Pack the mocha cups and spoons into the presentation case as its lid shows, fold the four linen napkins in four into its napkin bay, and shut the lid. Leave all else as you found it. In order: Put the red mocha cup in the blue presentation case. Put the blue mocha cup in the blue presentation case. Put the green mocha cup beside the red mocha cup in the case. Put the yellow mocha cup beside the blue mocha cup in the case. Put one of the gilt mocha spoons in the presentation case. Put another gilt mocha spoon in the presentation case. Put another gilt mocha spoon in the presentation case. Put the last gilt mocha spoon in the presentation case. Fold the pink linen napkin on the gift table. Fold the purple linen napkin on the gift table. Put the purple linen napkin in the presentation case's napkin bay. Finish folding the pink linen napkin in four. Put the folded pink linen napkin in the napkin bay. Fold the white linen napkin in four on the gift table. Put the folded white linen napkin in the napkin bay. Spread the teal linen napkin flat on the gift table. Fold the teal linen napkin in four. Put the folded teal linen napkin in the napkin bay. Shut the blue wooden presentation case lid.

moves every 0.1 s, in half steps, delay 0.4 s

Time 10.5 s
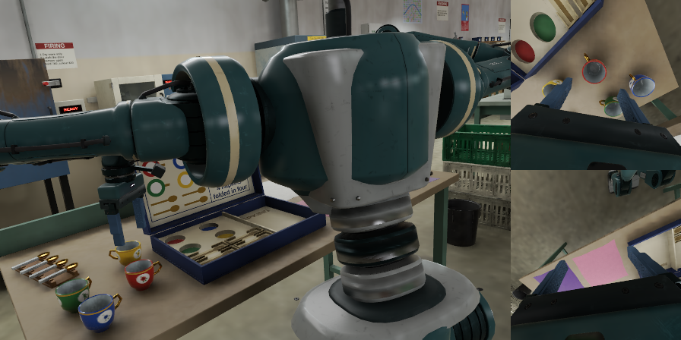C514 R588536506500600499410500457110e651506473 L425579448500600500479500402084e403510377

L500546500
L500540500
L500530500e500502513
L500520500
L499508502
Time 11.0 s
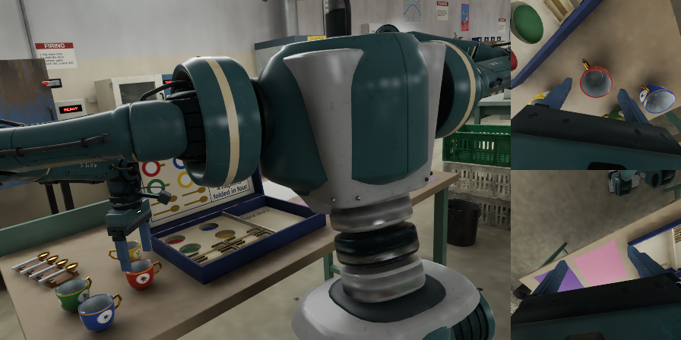C514 R588536506500600499410500457110e651506473 L426594449500600499479499402084e403515381

hold
hold
L500500500500500500496
hold
L500500500500500500496
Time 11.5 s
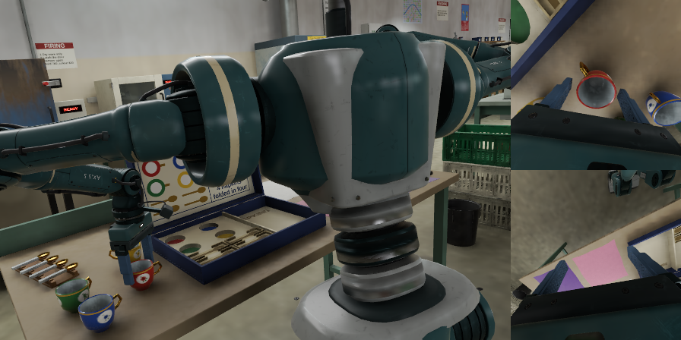C514 R588536506500600499410500457110e651506472 L425602449500600500479500402084e403516384

L500500500500500500496
L500500500500500500496
L500500500500500500496
L500500500500500500496
L500500500500500500496
L500500500500500500496
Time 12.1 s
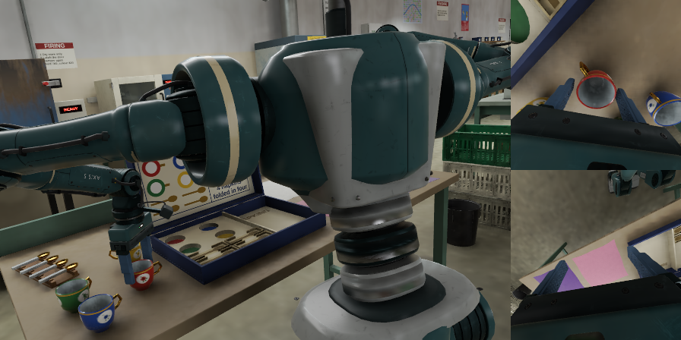C514 R588536506500600499410500457110e651506472 L425602449500600500479500402076e403516384

L500500500500500500496
L500500500500500500496
L500500500500500500496
hold
L500500500500500500496
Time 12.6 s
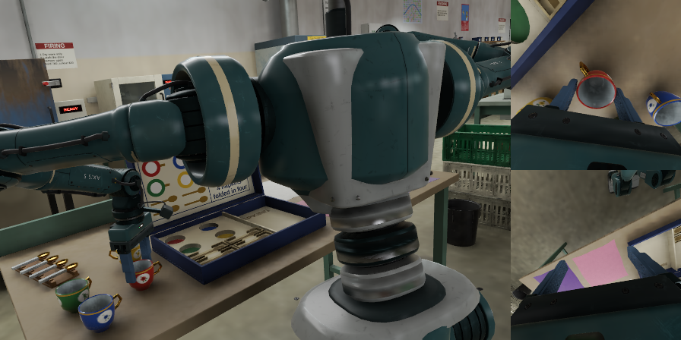C514 R588536506500600499410500457110e651506472 L425602449500600500479500402066e403516384

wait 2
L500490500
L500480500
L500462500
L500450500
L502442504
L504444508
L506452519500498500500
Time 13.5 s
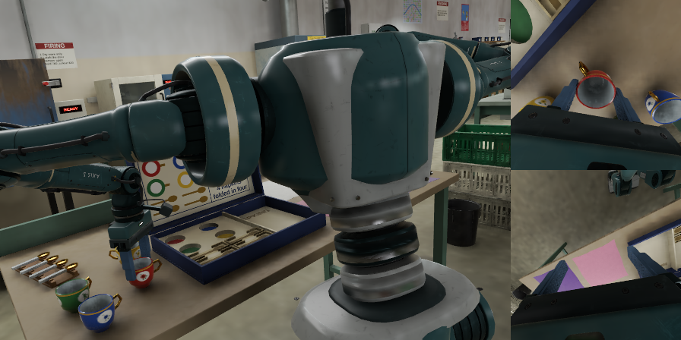C514 R588536506500600499410500457110e651506472 L425600449500600500479500402063e403515383

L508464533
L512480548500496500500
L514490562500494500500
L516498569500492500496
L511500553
